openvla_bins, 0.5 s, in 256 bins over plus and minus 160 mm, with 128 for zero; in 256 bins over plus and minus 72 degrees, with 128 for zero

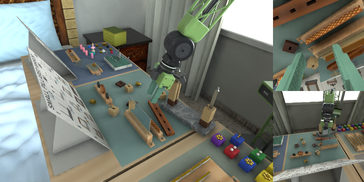R 62 29 755, -36 79 50, 19 59 -79, 49. Base. Camera 585, 4 -81 -59

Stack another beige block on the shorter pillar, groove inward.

100 132 145 128 108 116 119 128 128 128
